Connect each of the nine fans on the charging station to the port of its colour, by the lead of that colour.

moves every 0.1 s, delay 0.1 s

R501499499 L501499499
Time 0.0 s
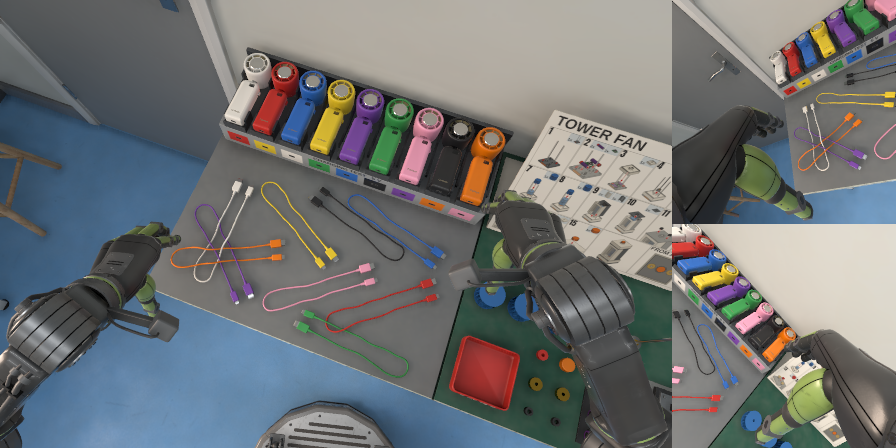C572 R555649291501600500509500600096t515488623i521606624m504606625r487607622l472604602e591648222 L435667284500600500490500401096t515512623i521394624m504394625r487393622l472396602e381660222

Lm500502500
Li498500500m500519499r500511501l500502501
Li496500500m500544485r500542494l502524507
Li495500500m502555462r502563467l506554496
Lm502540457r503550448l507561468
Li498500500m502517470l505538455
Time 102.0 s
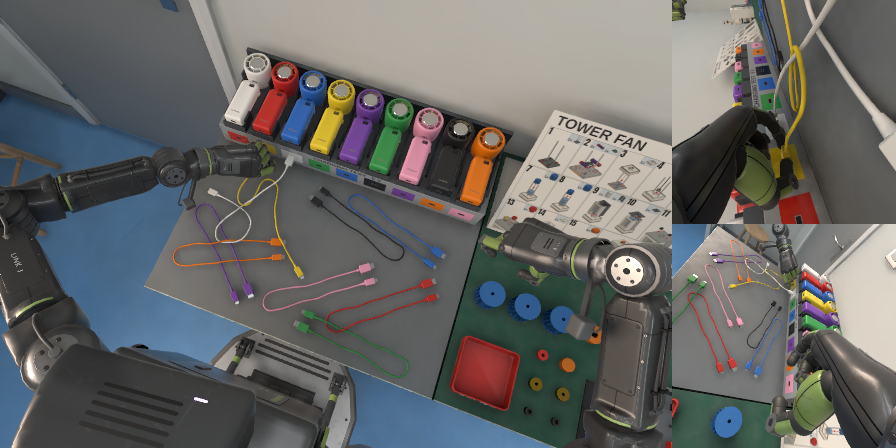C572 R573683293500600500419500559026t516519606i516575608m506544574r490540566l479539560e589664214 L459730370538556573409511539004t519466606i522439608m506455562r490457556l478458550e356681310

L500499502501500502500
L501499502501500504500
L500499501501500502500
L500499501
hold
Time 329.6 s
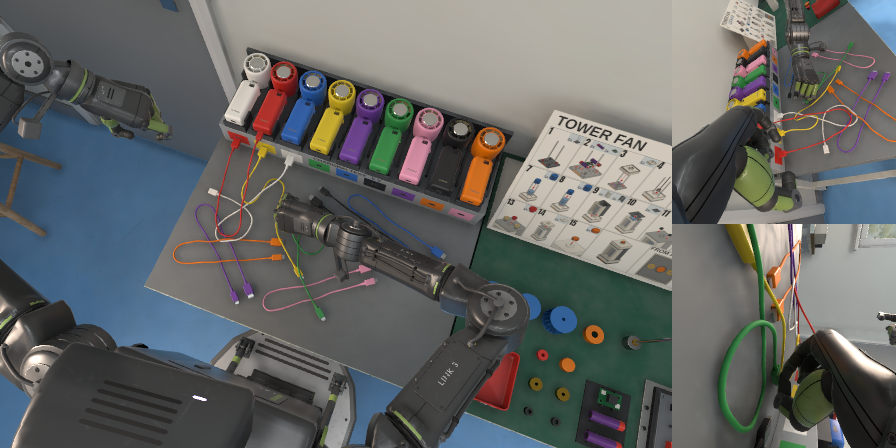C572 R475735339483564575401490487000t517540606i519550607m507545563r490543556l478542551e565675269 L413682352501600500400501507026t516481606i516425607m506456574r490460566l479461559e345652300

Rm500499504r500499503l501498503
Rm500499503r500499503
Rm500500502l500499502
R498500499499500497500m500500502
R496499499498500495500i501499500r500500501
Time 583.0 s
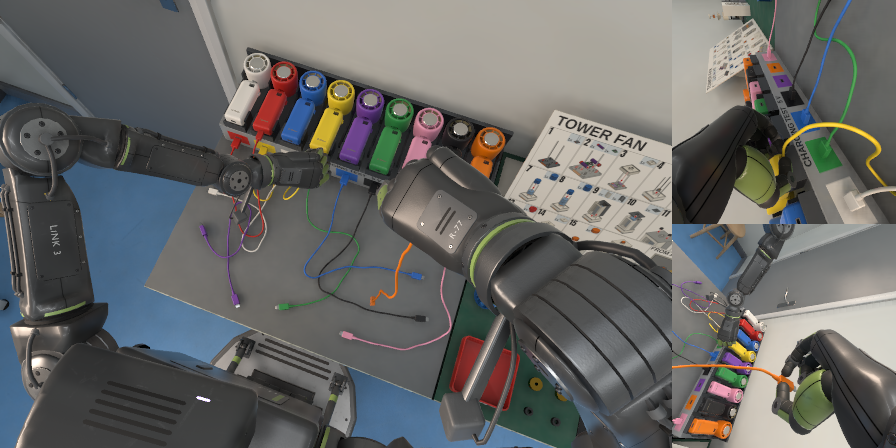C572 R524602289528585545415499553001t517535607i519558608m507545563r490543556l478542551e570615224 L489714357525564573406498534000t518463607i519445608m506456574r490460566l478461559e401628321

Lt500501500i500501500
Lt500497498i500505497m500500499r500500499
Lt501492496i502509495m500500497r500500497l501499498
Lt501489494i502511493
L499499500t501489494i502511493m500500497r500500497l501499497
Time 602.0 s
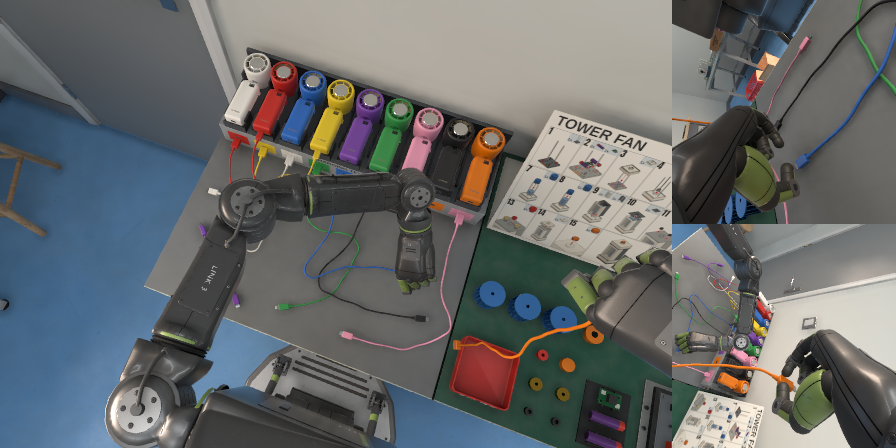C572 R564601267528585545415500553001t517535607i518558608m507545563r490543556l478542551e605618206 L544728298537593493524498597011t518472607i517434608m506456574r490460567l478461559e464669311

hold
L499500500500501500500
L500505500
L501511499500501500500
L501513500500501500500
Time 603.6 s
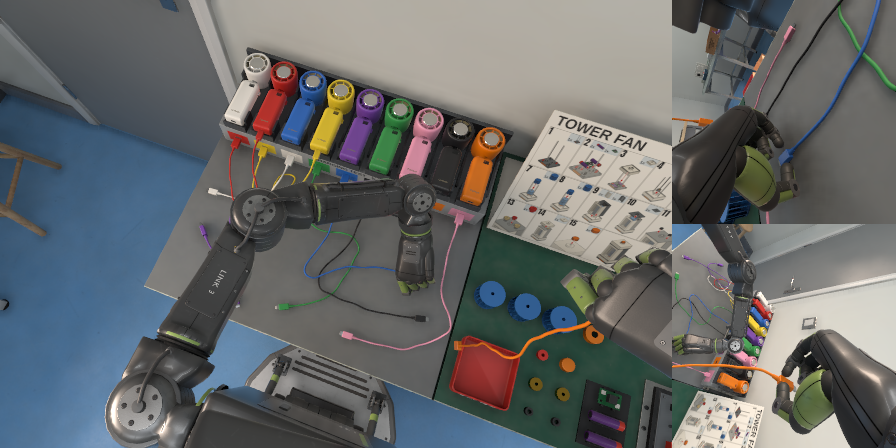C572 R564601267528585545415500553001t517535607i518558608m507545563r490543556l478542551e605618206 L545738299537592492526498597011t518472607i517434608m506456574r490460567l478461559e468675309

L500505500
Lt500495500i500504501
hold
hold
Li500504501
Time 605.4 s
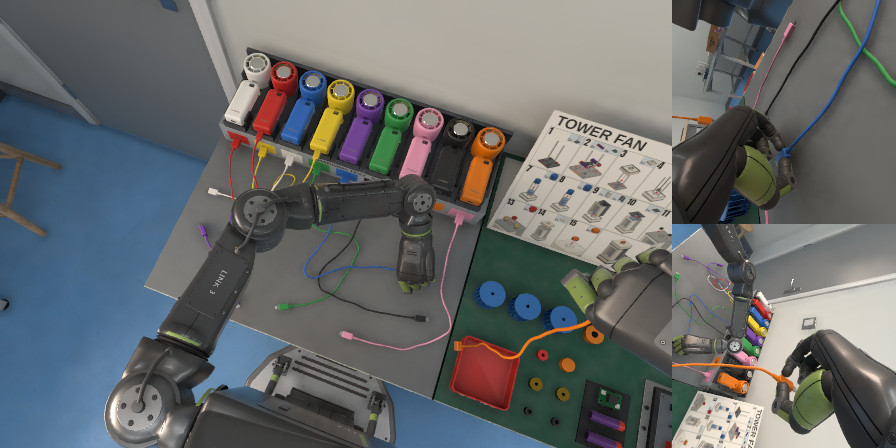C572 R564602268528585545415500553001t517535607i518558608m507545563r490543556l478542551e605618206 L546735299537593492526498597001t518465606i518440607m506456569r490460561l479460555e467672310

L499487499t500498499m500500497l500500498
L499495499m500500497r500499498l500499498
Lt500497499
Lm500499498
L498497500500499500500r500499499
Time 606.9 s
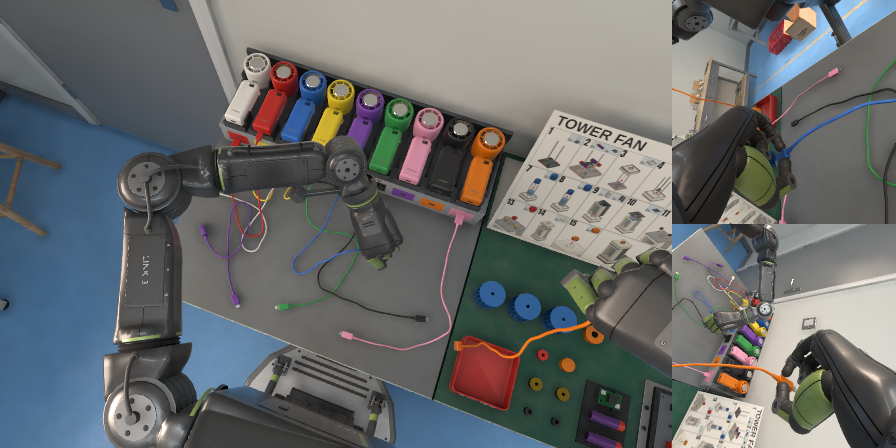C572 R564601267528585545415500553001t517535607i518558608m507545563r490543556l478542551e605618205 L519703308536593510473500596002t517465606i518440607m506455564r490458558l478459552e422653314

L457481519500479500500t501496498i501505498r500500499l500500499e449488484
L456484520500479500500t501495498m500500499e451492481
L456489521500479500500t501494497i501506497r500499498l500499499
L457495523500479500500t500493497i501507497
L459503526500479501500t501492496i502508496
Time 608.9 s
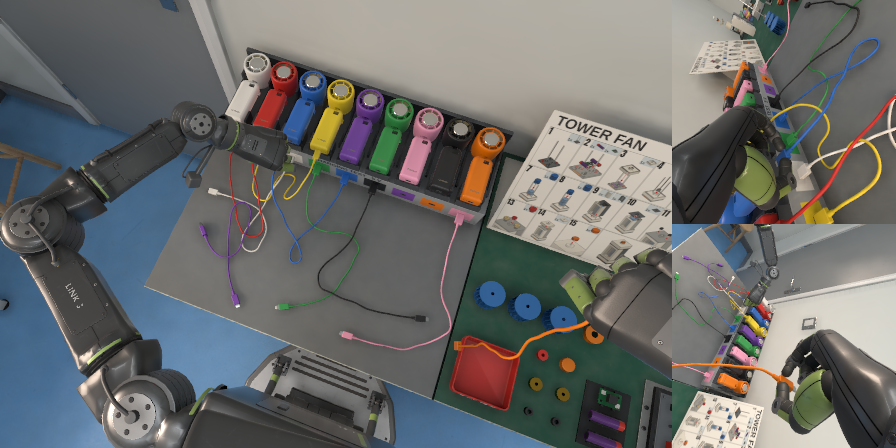C572 R564601267528585545415500553001t517535607i518558608m507545563r490543556l478542551e605618206 L471714356520592532408506538002t517465607i518441607m506455564r490457557l479459552e389660299

hold
L504498506501498503500
L508497513503497506500
L509497514503498506500e516490510
L507498512502498504500
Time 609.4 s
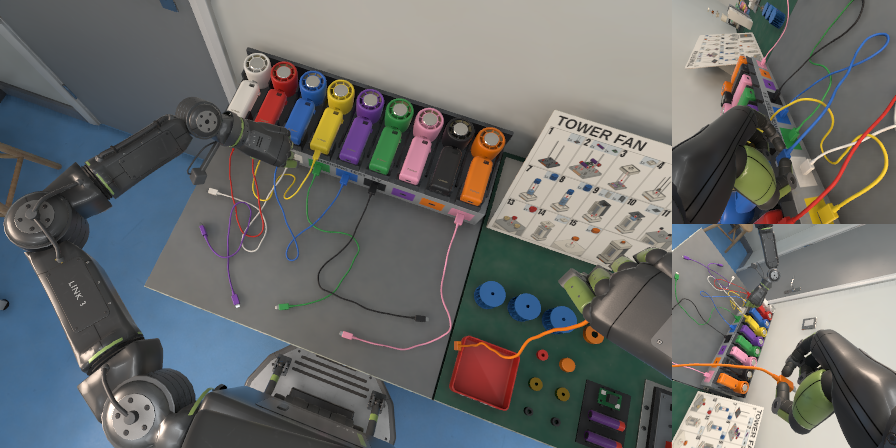C572 R564601268528585545415500553001t517535607i518558608m507545563r490543556l478542551e605618206 L473714360514593535407500536002t517465607i518441607m506455564r490457557l479459552e394657303

L503498507
hold
hold
hold
Rt502511495i503488492 L500499499
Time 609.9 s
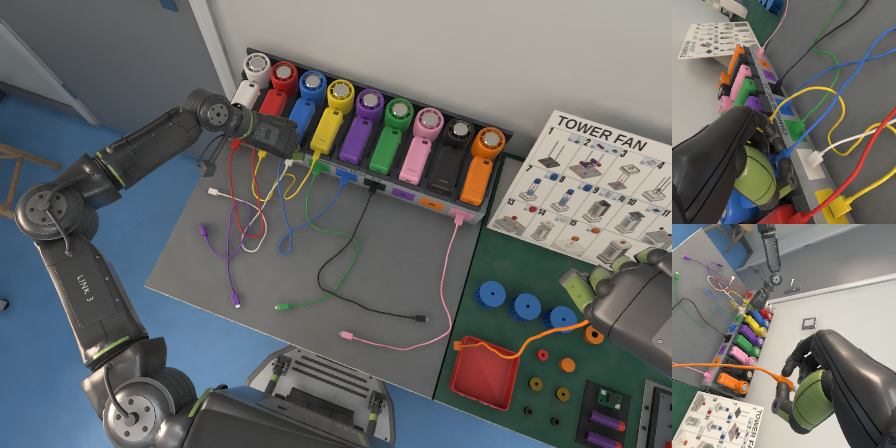C572 R564601268528585545415500553001t517535607i518558608m507545563r490543556l478542551e605618206 L474714363511593536406498535002t517465607i518441607m506455564r490457557l479459552e395657304

hold
hold
hold
L501499500
L501500502500500499500t501495497i501505497
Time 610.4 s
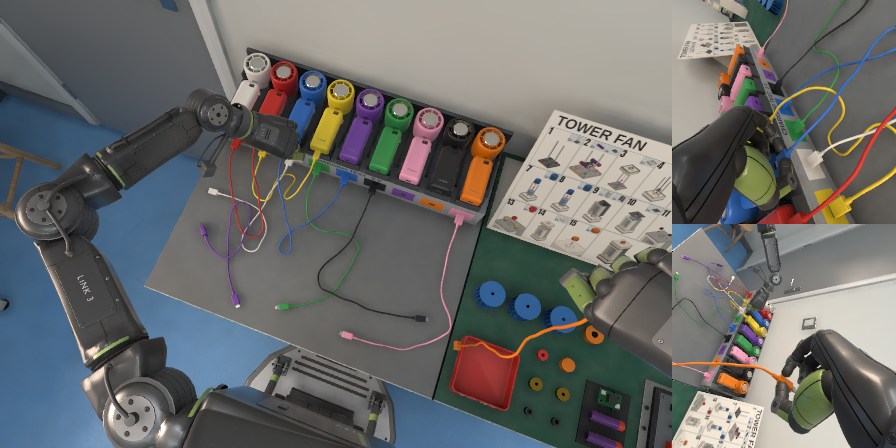C572 R564601268528585545415500553001t518535607i518558608m507545563r490543556l478542551e605618206 L474714363511593536406498535002t517465607i518441607m506455564r490457557l479459552e396657304

L501500502m500500499r500500499l500500499
L501499501
L501498500t500495498l500499499
L501499500
L501499500500500502500
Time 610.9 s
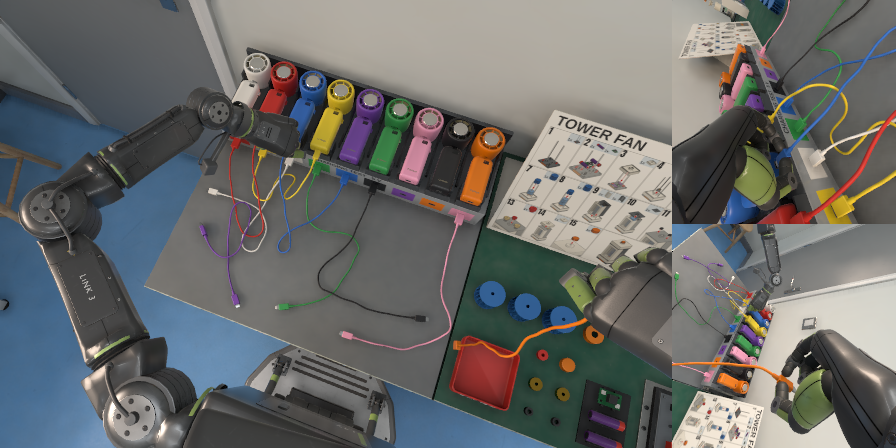C572 R564601268528585545415500553001t518535607i518558608m507545563r490543556l478542551e605618206 L474714364512592536406499535002t518465606i518441607m506455563r490457556l478458551e396657305

L500499500501500503500
L500499501500500498500
L500499501498500494500
L499499501500500500500
L500499501502500507500t500494497i501506497
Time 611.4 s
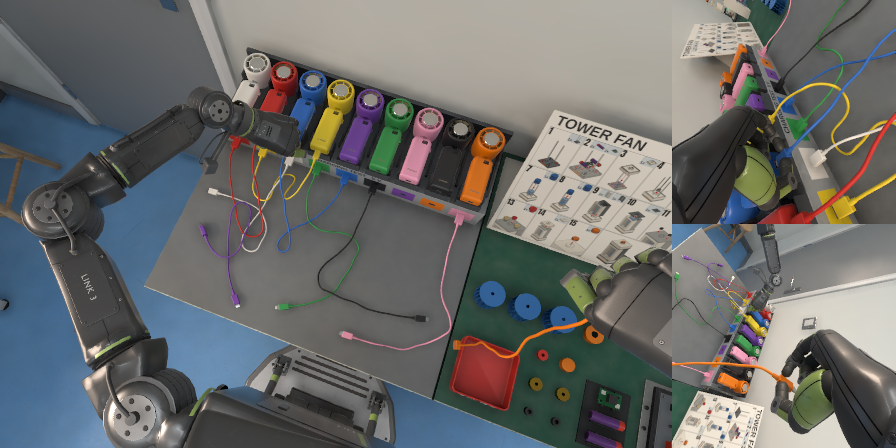C572 R564601268528585545415500553001t518535607i518558608m507545563r490543556l478542551e605618206 L475714365514593535406501535002t518465606i518441607m506455563r490457556l478458551e397658305

L501499500500500501500t500493496i501507496
L501498501498500493500t500491496i502508496
L500499502499500496500t500490495i502509495
L499499502501500502500t500489495i502510495
Lt500489494
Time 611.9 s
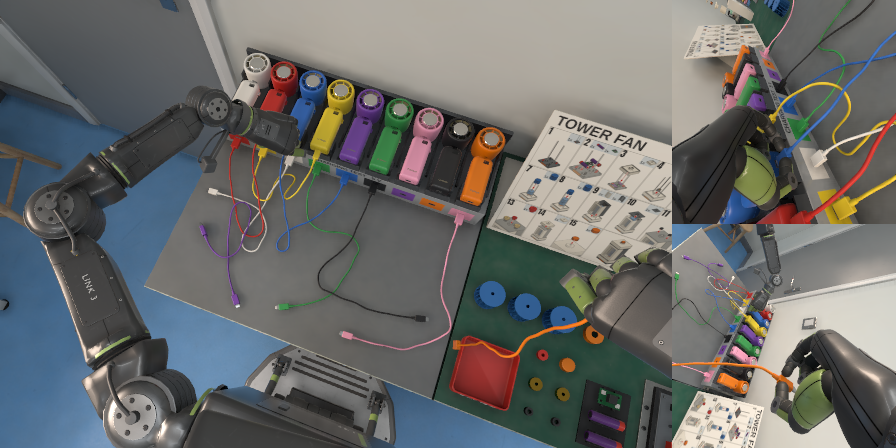C572 R564601267528585545415500553001t518535607i518558608m507545563r490543556l478542551e605618206 L475714365514593535406501535001t518465606i519441607m506455563r490457556l478458551e397659305

L501499501501500501500
Li502511494
hold
hold
hold
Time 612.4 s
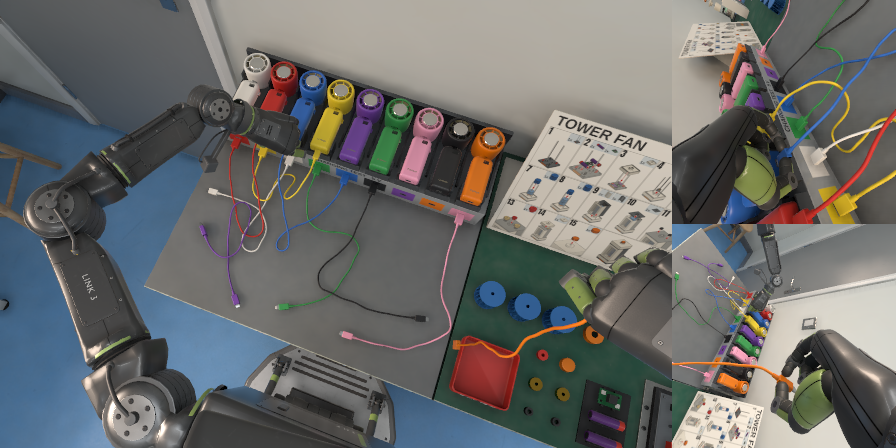C572 R564601267528585545415500553001t518535607i518558608m507545563r490543556l478542551e605618206 L475714365512593536406499535001t518465606i520441607m506455563r490457556l478458551e397658305

L501499499t500488493
L501499499500500501500t500487493i500512493
L500499499501500503500
L500498500502500504500i502513493
L501498500499500498500e500499500
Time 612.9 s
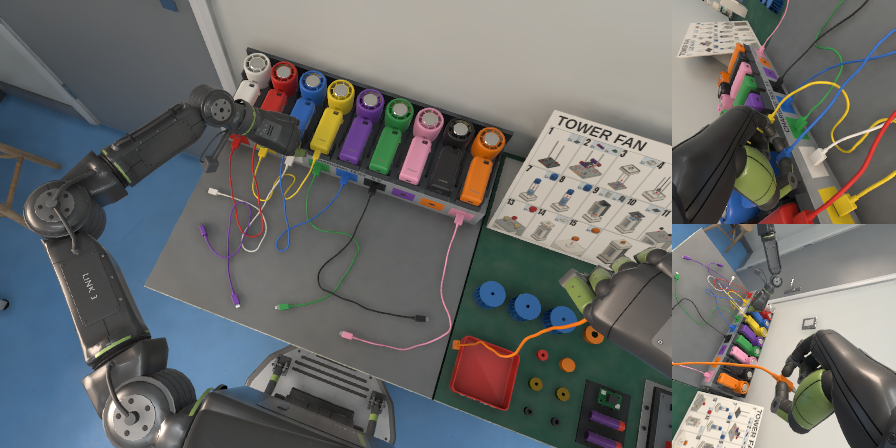C572 R564601267528585545415500553001t518535607i518558608m507545563r490543556l478542551e605618206 L475714365510593537407496535001t518465607i518441607m506455563r490457556l478458551e398657305

L501499501497500492500e497506499
L500499502499500497500
L500499502502500505500
L500499502502500504500
L500498502500500499500
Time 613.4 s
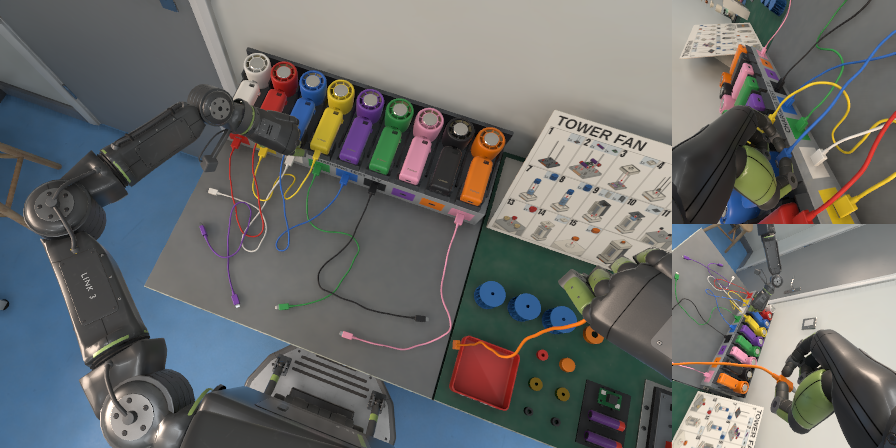C572 R564601267528585545415500553001t518535607i518558608m507545563r490543556l478542551e606618205 L475714365510593536407497536001t518465607i518441607m506455563r490457556l478458551e398657306

hold
hold
hold
hold
L501499501503500505500t501484491i503515491
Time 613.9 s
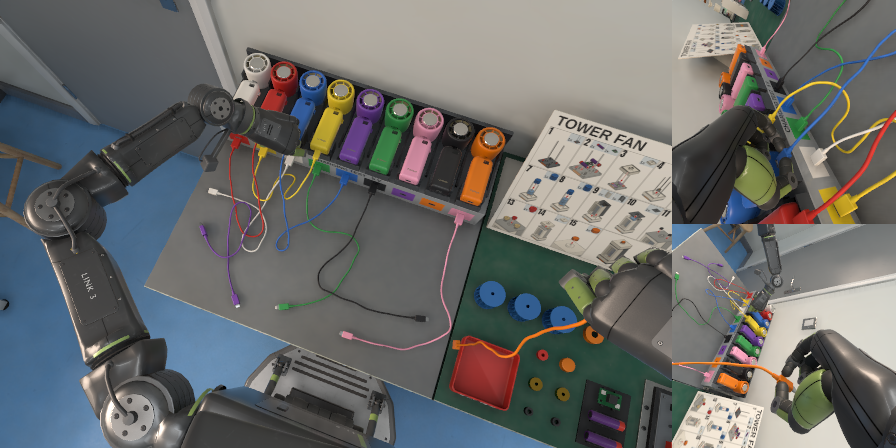C572 R564601267528585545415500553001t518535607i518558608m507545563r490543556l478542551e606618205 L475714365512593535407499536001t518465607i518441607m506455563r490457556l478458551e398658305

L501500500504499509500t501482489i503517489
L500499500501499503500
L500499501498500494500
L500499501496501488500t501481489
L500499501496500488500
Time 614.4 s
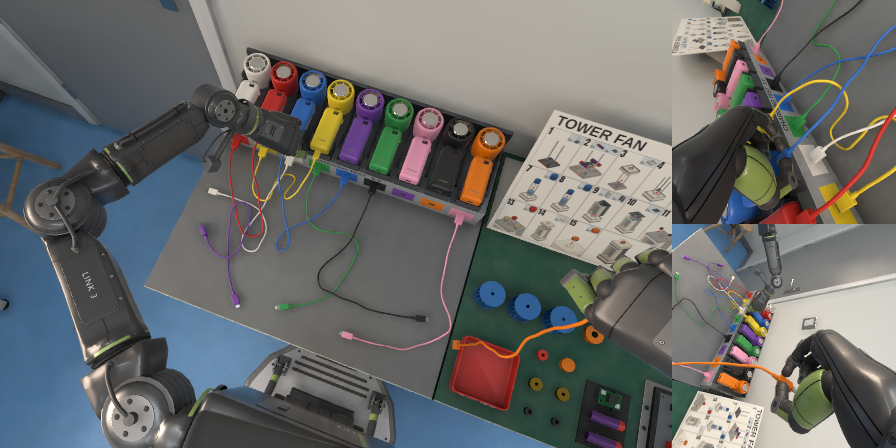C572 R564601267528585545415500553001t518535607i518558608m507545563r490543556l478542551e606618205 L475714365511593536406498535001t519465607i520441607m506455563r490457556l478458551e397659305

L501500502499500497500e501500500
L502500502502500506500
L502498503502500506500
hold
L501499503501500501500
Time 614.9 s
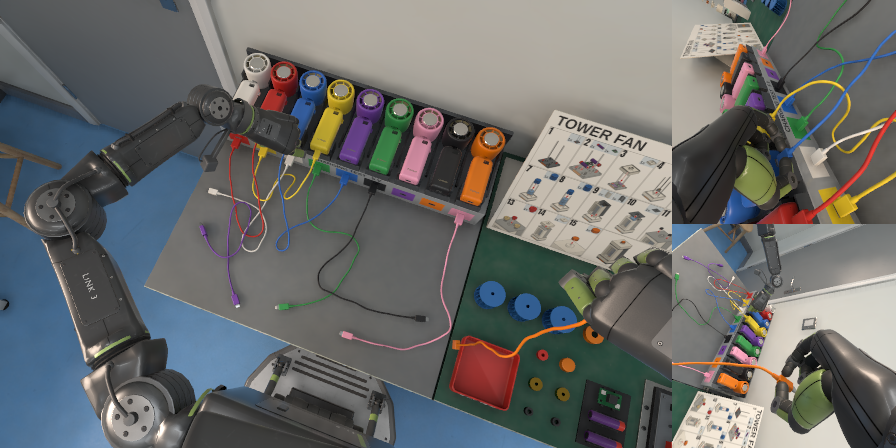C572 R564601267528585545415500553001t518535607i518558608m507545563r490543556l478542551e605618206 L475714365512593535407499536001t518464607i520441607m506455563r490457556l478458551e398658306

Rt500511494i503488491
hold
hold
L501498502
L501498501t501484490i502515490
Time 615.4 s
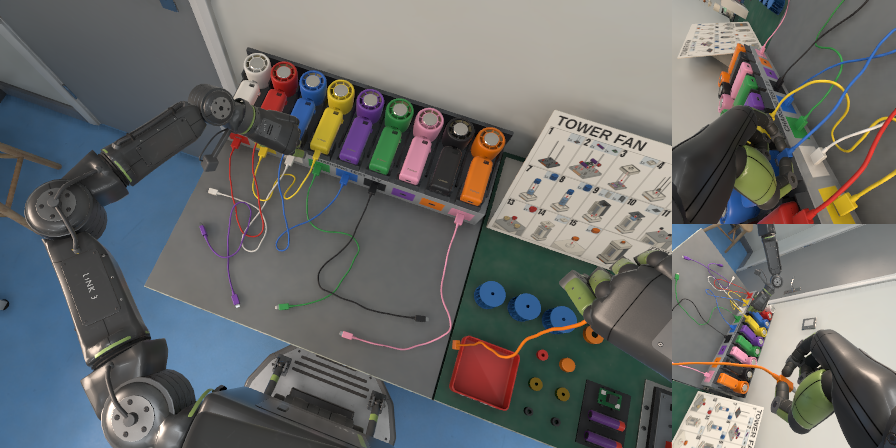C572 R564601267528585545415500553001t518535607i518558608m507545563r490543556l478542551e605618206 L475714365512593535407498536001t518464607i520441607m506455563r490457556l478458551e398658306

L501499500t500485491i501514491
Lt500486492i502513492
L500498499t500487492
Lt500490495i501509495
Lt500497498i500503498
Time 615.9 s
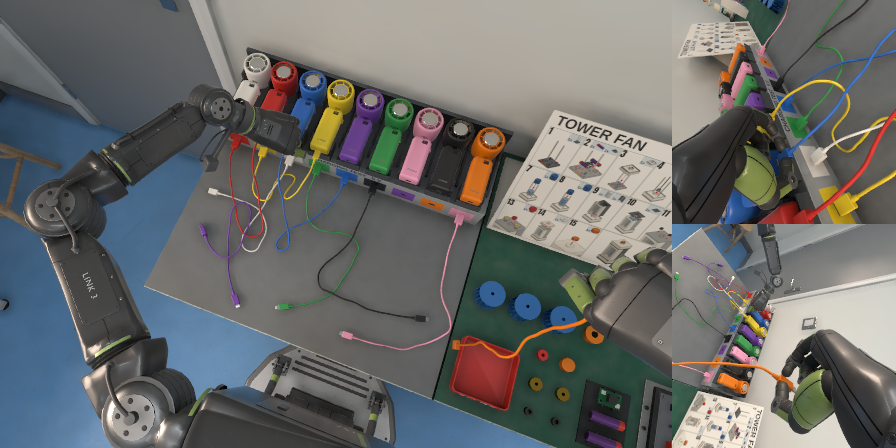C572 R564601268528585545415500553001t518535607i518558608m507545563r490543556l478542551e605618206 L475714365512593536407498536001t519465607i520441607m506455563r490457556l478458551e398657305

Lt500501500i499499500
Lt500504501i499497500
Lt500505500i500495500
Li500496500m500501502r500501502l500501501
Lt499502499i499498500m500501506l500502504
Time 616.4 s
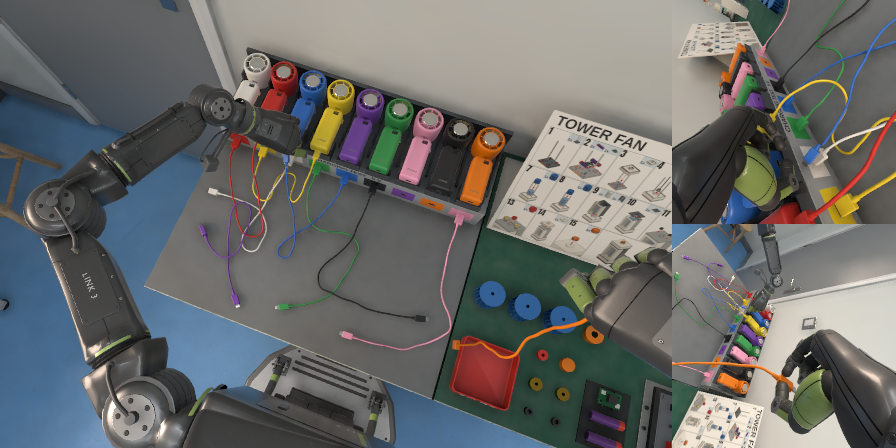C572 R564601268528585545415500553001t518535607i518558608m507545563r490543556l478542551e605618206 L475714365512593536407498536007t519469607i520437607m506455563r490457556l478458551e398657305

Lt499501500i498499500r500502506l501503504
Lt499501500m500500506r500501504l501501505
L500499498m500500505
Lm500500504r500500502l500500503
Lr500500502
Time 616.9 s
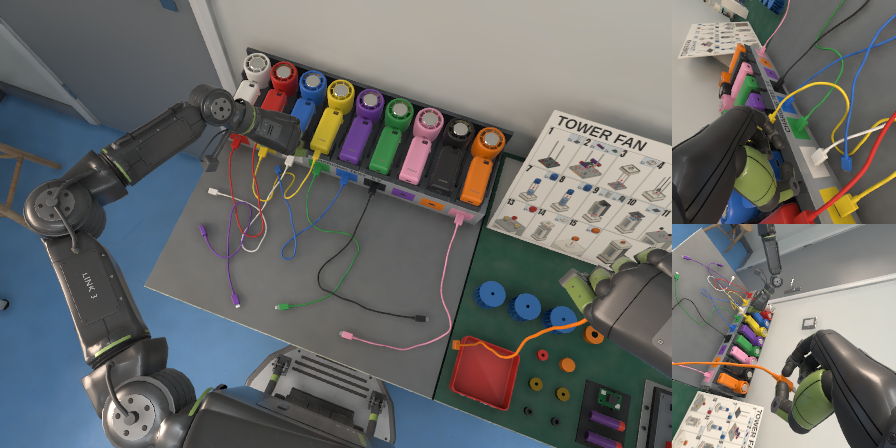C572 R564601268528585545415500553001t518535607i518558608m507545563r490543556l478542551e605618205 L475714365512593536407498536009t518470606i518436607m506457572r490459562l479460557e398657305

L499499499m500500502r500500502l500500502
Lm500500501r500500502
Lr500500502l501500501
L500499497
L497496490501498499500r500501501
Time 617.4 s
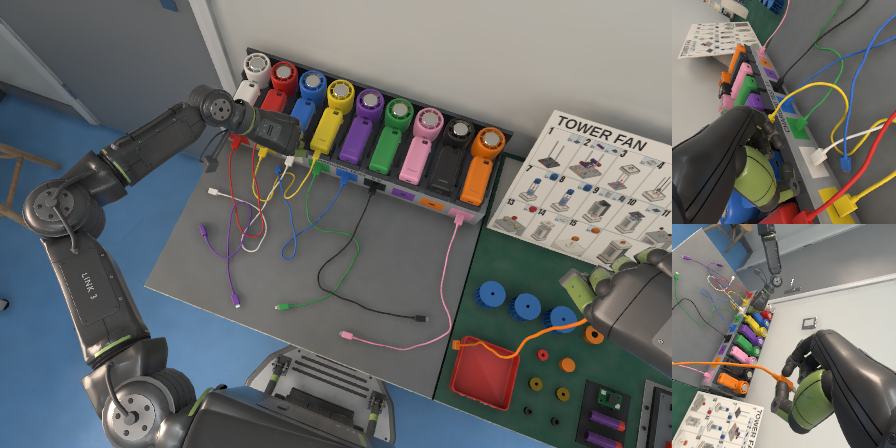C572 R564601268528585545415500553001t518535607i518558608m507545563r490543556l478542551e605618205 L475714365512593536407498536009t518470606i518436607m506457574r490459565l479461559e397657305

L494493481503495498500
L493492470505491498500
L495493463507487498500e471489476
L499496464507485498500
L503499467506485499500
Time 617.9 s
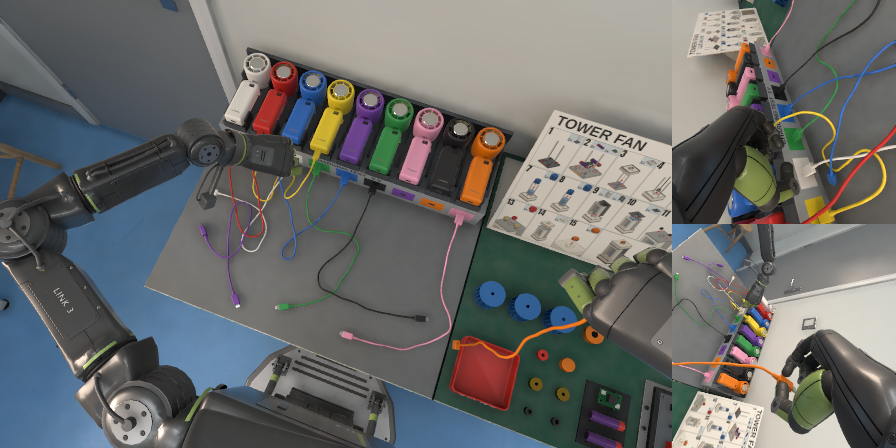C572 R563601267528585545415500553001t518535607i518558608m507545563r490543556l478542551e605618206 L472711350507588547401499517009t518470606i518436607m506457574r490460566l479461559e383653294

L505501469505485500500
L506504471505485500500
L506507472505484499500e497512500
L506511474505484499500e503520506
L506519478504485500500e510521512
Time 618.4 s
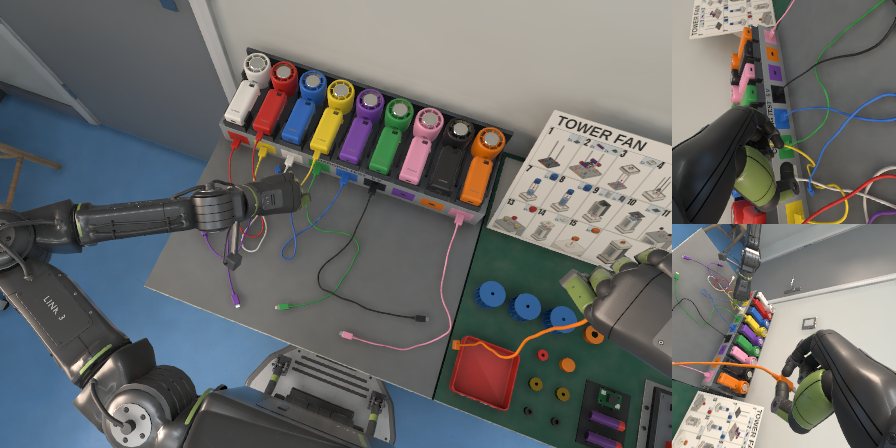C572 R564601267528585545415500553001t518535607i518558608m507545563r490543556l478542551e605618205 L475715334493583555401499488009t518470606i518436607m506457574r490460566l479461559e381657293

L506525483503487499500e513518514
L505523488502490499500e514515513
L503516492500494500500
L501507496500497500500
L500501499
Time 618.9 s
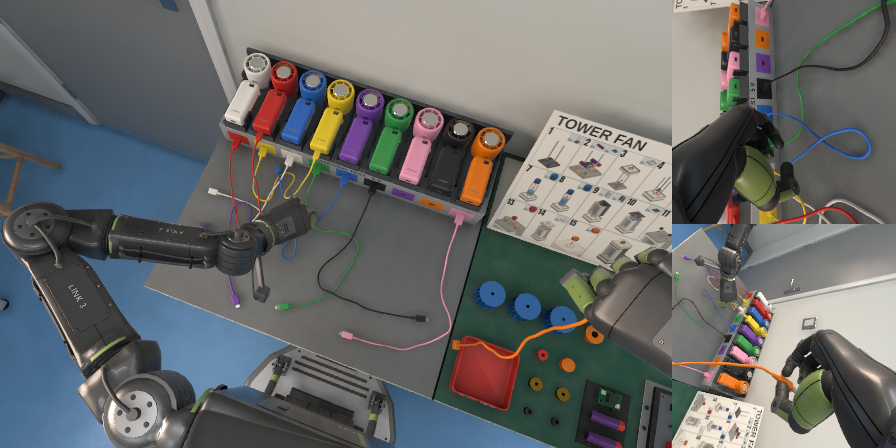C572 R564601268528585545415500553001t518535607i518558608m507545563r490543556l478542551e605618206 L477725328484582555404500473009t518470606i518436607m506457574r490460566l479461559e387664298

hold
Rt499511495
hold
hold
hold
L500500500
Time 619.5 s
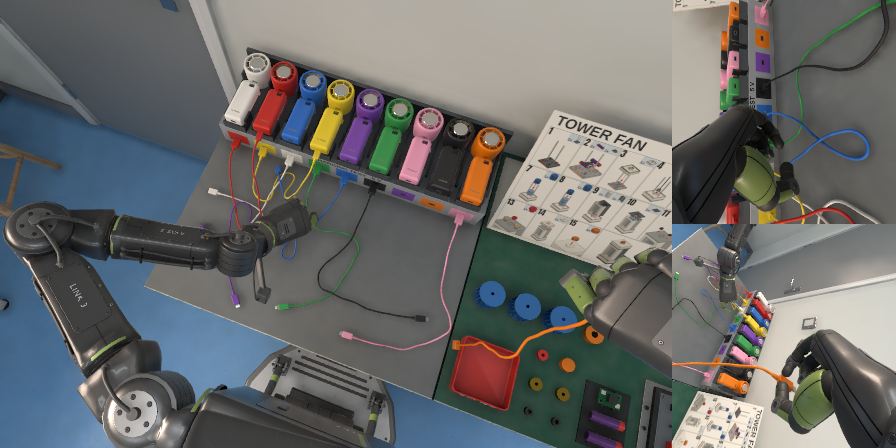C572 R564601267528585545415500553001t518535607i518558608m507545563r490543556l478542551e605618206 L477725328484582555404500473009t518470606i518436607m506457574r490460566l479461559e387664298

hold
hold
L500508502500506500500
L501516505500510500500
L500516507500507500500
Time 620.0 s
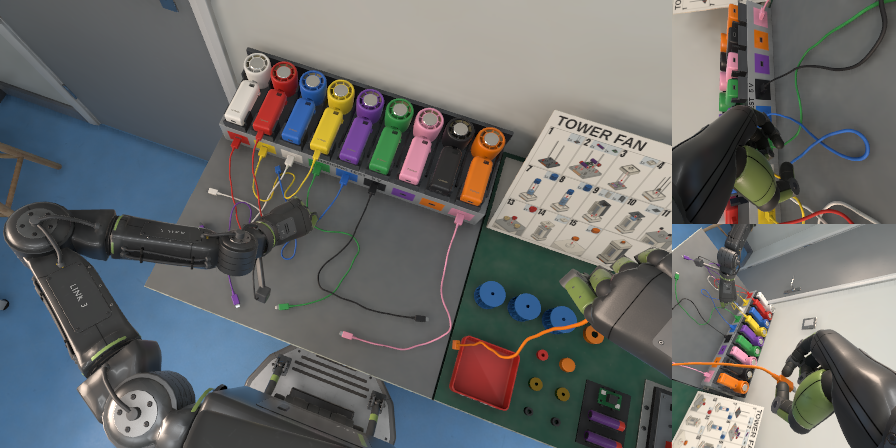C572 R564601267528585545415500553001t518535607i518558608m507545563r490543556l478542551e605618206 L477728329488582556402500478009t518470606i518436607m506457574r490460566l479461559e386665297

L499512506500504500500
L499506503
hold
hold
Lt500495500i501504500
L500499500
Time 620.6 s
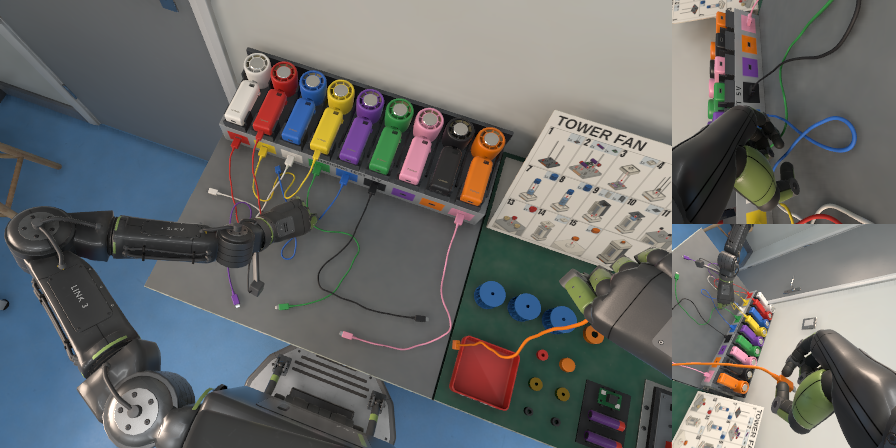C572 R564601267528585545415500553001t517535607i518558608m507545563r490543556l478542551e605618206 L477732331491582557401500483009t518470606i518436607m506457574r490460566l479461559e386666297

Li500505500
Li500504500
Lt500499500i500504500
Lt500499500i501505500
Lt500498500i501505500
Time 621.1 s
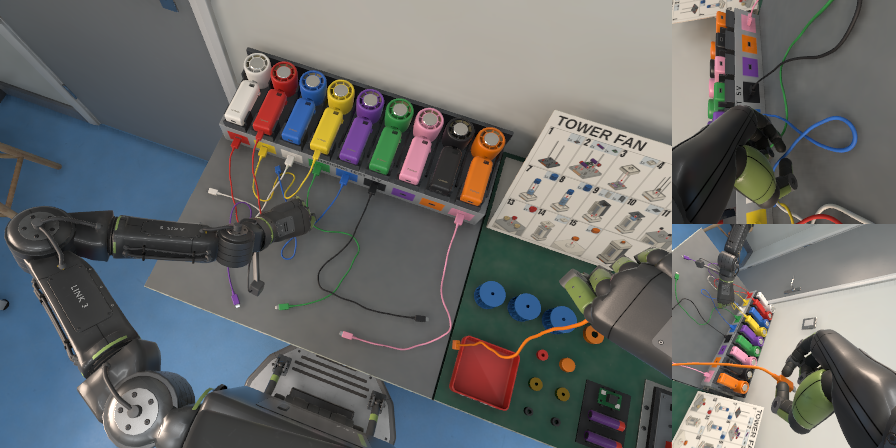C572 R564601267528585545415500553001t517535607i518558608m507545563r490543556l478542551e605618206 L477732331491582557401500483000t518465606i518442608m506457574r490460566l479461559e386666297

Lt500497500i501505500
Lt500497500i500505500
Lt500497500i500504500
Lt500496500i501505499
Lt500495499i501505498
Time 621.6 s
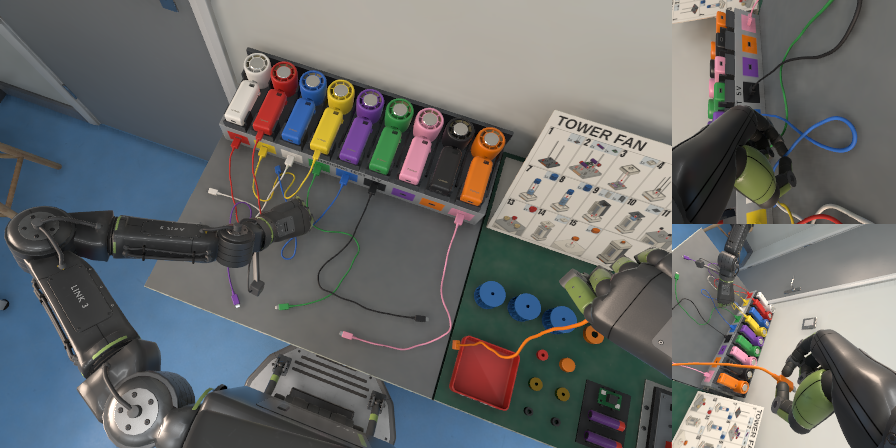C572 R564601267528585545415500553001t517535607i518558608m507545563r490543556l478542551e605618206 L477732331491582557401500483000t518463608i519448609m506457574r490460566l479461559e386666297

Lt500497498i500503498
Lt500493495i501506495m500500498r500499498l500500499
Lt501490493i502510493m500500497r500500497l500500497
Lt501489493m500500497r500500497
L500498498499500500500t501489494m500500497r500500497l501500497
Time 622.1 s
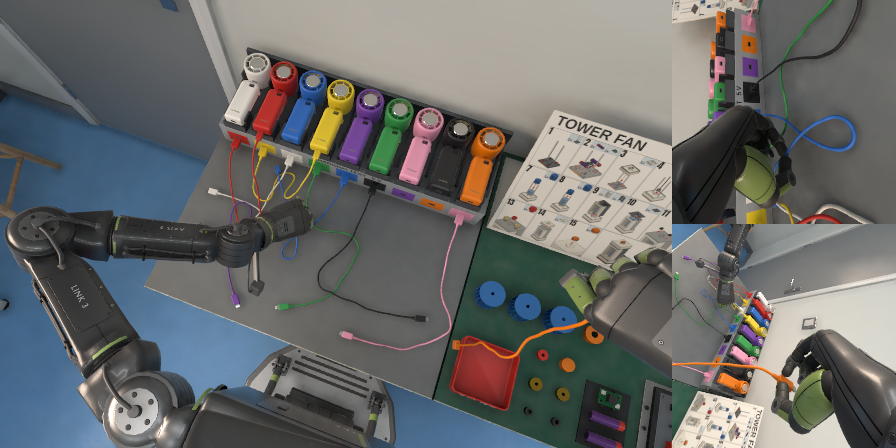C572 R564601267528585545415500553001t517535607i518558608m507545563r490543556l478542551e605618206 L477732331491582557401500483000t518462607i519448608m506457572r490460564l479461557e386666297

L501493491494501499500i502510494m500500497r500500497
L501489483489502498500m500500497r500500497l501499498
L502489477486504498500m500500497r500500497l500500498
L503491473484505498500m500500497l500500498
L504495471483505498500m500500497r500499497l500500498
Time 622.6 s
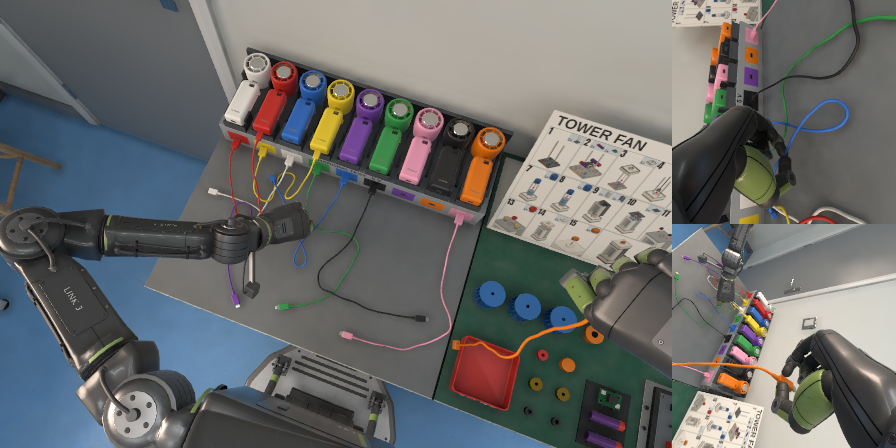C572 R564601267528585545415500553001t517535607i518558608m507545563r490543556l478542551e605618206 L478729323495591542401500488000t518462607i519449608m507456567r490460559l479460554e384661295

L505499471483505499500m500500497l500499498e501490501
L505502472484505499500e502493502
L505504472485505499500m500499498r499499499l500499499e504496503
L504508472487504499500l500499499
L504511473488503499500m500499499r500498499
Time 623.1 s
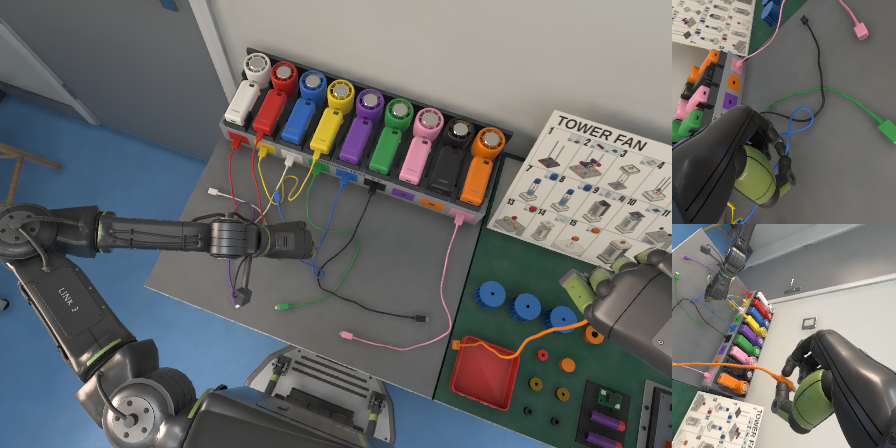C572 R564601268528585545415500553001t517535607i518558608m507545563r490543556l478542551e605618206 L481730306500599514400500497000t518462607i519449608m507456563r490459557l478459551e385659296

L503512476490502500500
L502510482493502500500
L501505489496501500500
hold
hold
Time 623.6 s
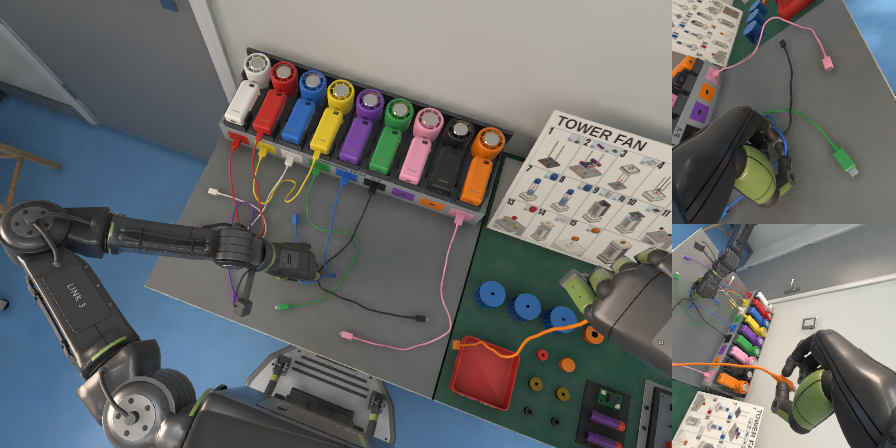C572 R564601267528585545415500553001t517535607i518558608m507545563r490543556l478542551e605618206 L482735296500600500400500500000t518462607i519449608m507455563r490457556l478458551e387661298

hold
L500502500
L500505500r499500500
Lt500494496i501504496m500500502r499501502l500501501
Lt500503499i500494499m500501504r500501503l501502506
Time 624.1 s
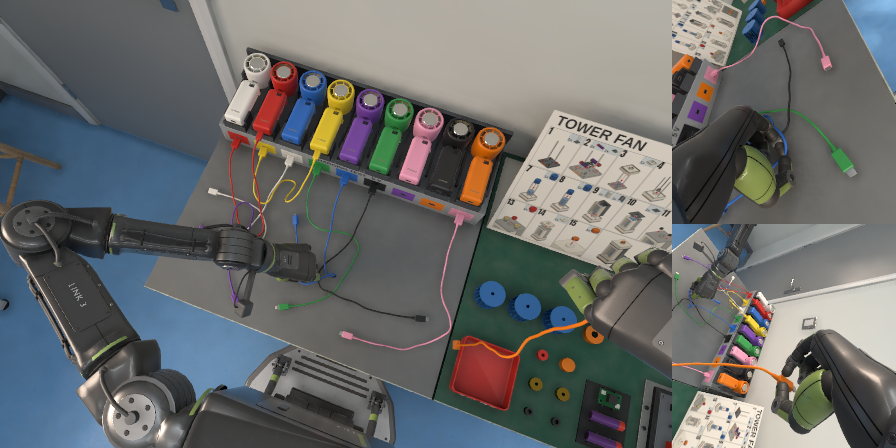C572 R564601267528585545415500553001t517535607i518558608m507545563r490543556l478542551e605618206 L482736296500600500400500500000t518462607i519449608m507455563r490457556l478458551e387662298

Lt499509500i498487500m500501509r500502508l501502505
Lt499511502i498486501m500501506r500501505l500501503
Lt500508501m499500506l500500502
Lt500503500i500497500m499500504r500500502
Lt500500499m500500503l501500502
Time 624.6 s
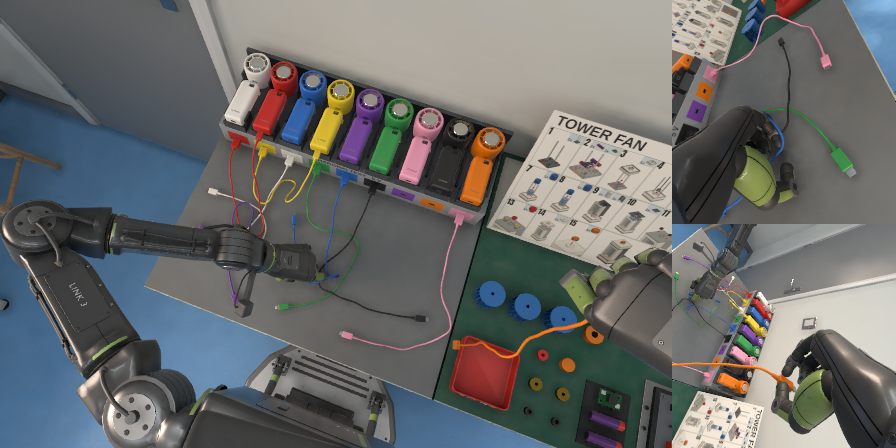C572 R564601267528585545415500553001t517535607i518558608m507545563r490543556l478542551e605618206 L482736296500600500400500500012t517472607i517434608m506457572r490459563l478461557e387662298

Li500501500r500500502
Lr500500502l500500502
L500499501
L499498508503499500500l500500501
L497497516507498500500
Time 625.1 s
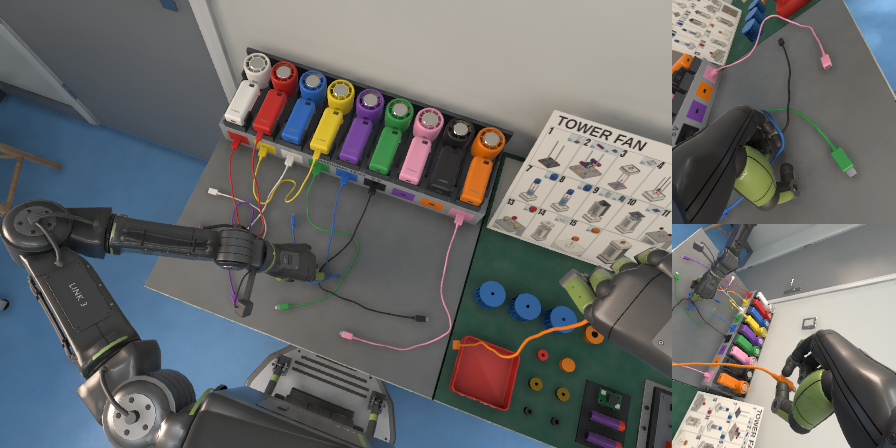C572 R564601267528585545415500553001t517535607i518558608m507545563r490543556l478542551e605618206 L482736297500600500400500500011t517472606i517434608m506457574r490459566l478461559e387661298

L496496522510497500500
L496495525511496500500
L497494526512496501500
L497492526514497501500
L497491525514498501500
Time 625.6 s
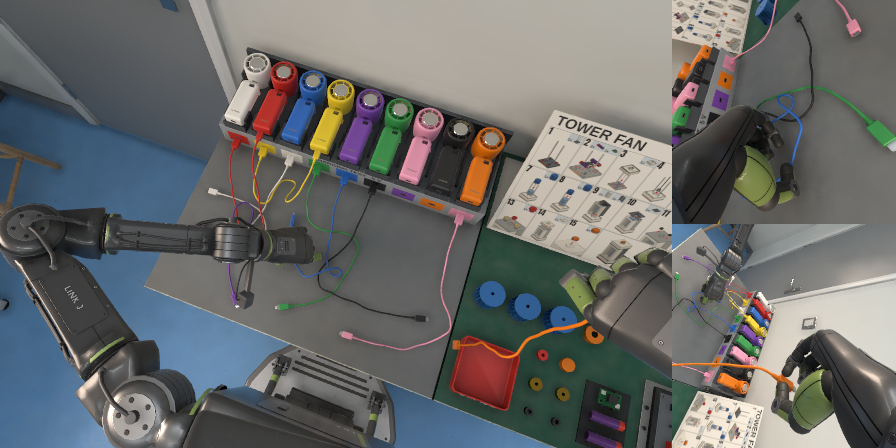C572 R564601267528585545415500553001t517535607i518558608m507545563r490543556l478542551e605618206 L480734311499598521400500494011t517472606i517434608m506457574r490459566l478461559e385662296

L497490523514499501500
L498491520513499501500e500498500
L498493515510499501500
L499496508505500500500
L500498502502500500500
